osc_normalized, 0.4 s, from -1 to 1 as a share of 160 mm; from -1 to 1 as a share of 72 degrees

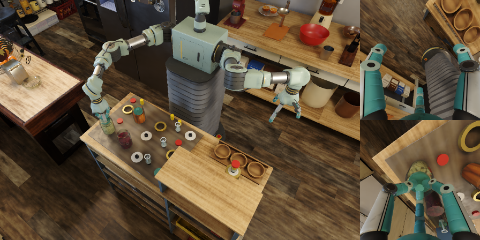R 639 -247 133, 0 0 -100, -52 86 0, 13, tips 0 -15 146, 12 7 146, -14 7 146. L 163 587 280, 0 0 -100, 96 -27 0, 142, tips 0 82 147, 71 -41 147, -71 -41 147. Base. Camera 1094 626 1221, -50 -36 -79, -57 82 -1

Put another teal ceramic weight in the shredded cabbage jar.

[0.000, 0.000, 0.000, 0.000, 0.000, 0.000, 1.00, 0.000, -0.055, 0.025, 0.080, 0.047, 0.053, -0.076, 0.039, 0.048, 0.000, 0.000, 0.000, 0.000, 0.000, 0.000, -1.00, 0.000, 0.000, 0.000, 0.000, 0.000, 0.000, 0.000, 0.000, 0.000, 0.000, 0.000, 0.000]
